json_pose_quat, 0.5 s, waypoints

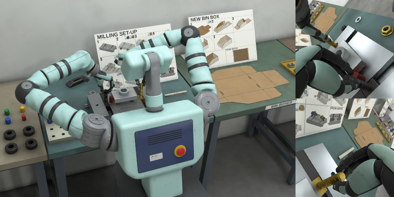R 471 -84 122, 0 0 -100, 28 -96 0, 12, tips 10 25 104, 20 50 105, 6 49 104. L 470 92 121, 0 0 -100, 7 100 0, 12, tips 15 -26 105, 20 -49 105, 5 -52 105. Base. Camera -892 449 1135, 74 -31 -60, -36 -93 4
{"right": {"position": [0.471, -0.084, 0.122], "rotation": [0.000, -0.990, -0.140, -0.002], "gripper": 0.012, "thumb": [0.010, 0.025, 0.104], "index": [0.020, 0.050, 0.105], "middle": [0.006, 0.049, 0.104]}, "left": {"position": [0.470, 0.092, 0.121], "rotation": [0.001, -0.033, -0.999, 0.002], "gripper": 0.012, "thumb": [0.015, -0.026, 0.105], "index": [0.020, -0.049, 0.105], "middle": [0.005, -0.052, 0.105]}, "base": [0.000, 0.000, 0.000]}

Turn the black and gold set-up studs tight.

{"right": {"position": [0.472, -0.083, 0.122], "rotation": [0.000, -0.980, -0.197, -0.001], "gripper": 0.020, "thumb": [0.011, 0.022, 0.104], "index": [0.020, 0.056, 0.105], "middle": [0.006, 0.056, 0.104]}, "left": {"position": [0.470, 0.091, 0.121], "rotation": [0.003, -0.033, -0.999, 0.003], "gripper": 0.019, "thumb": [0.014, -0.023, 0.104], "index": [0.020, -0.053, 0.105], "middle": [0.005, -0.056, 0.105]}}
